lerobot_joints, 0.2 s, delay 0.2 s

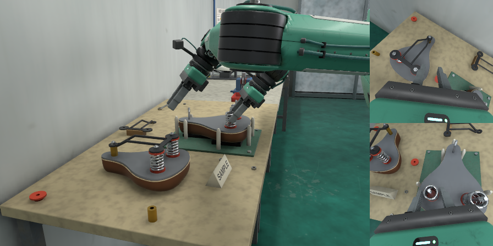R joints 88 20 -99 121 -137 79 87, 529 41 105, 60 23 -77, 35 -94 0, 46. L joints 100 41 -100 110 -123 90 98, 657 226 188, 56 30 -77, 48 -88 0, 32. Torso joints 592. Base. Camera 283 1029 414, 37 -88 -31, -93 -38 -3
{"right_j1.pos": 87.7, "right_j2.pos": 20.4, "right_j3.pos": -98.7, "right_j4.pos": 121.0, "right_j5.pos": -137.3, "right_j6.pos": 78.5, "right_j7.pos": 87.3, "right_grip.pos": 42, "left_j1.pos": 100.1, "left_j2.pos": 41.0, "left_j3.pos": -99.6, "left_j4.pos": 110.0, "left_j5.pos": -123.0, "left_j6.pos": 90.0, "left_j7.pos": 98.5, "left_grip.pos": 29, "t1.pos": 591.9, "forward.pos": 0.0, "left.pos": 0.0, "turn_left.pos": 0.0}

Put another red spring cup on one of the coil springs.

{"right_j1.pos": 92.1, "right_j2.pos": 21.9, "right_j3.pos": -94.9, "right_j4.pos": 122.9, "right_j5.pos": -130.8, "right_j6.pos": 80.2, "right_j7.pos": 85.4, "right_grip.pos": 42, "left_j1.pos": 95.6, "left_j2.pos": 36.8, "left_j3.pos": -102.3, "left_j4.pos": 107.5, "left_j5.pos": -127.4, "left_j6.pos": 87.7, "left_j7.pos": 102.8, "left_grip.pos": 54, "t1.pos": 592.1, "forward.pos": 0.1, "left.pos": -0.2, "turn_left.pos": 0.0}
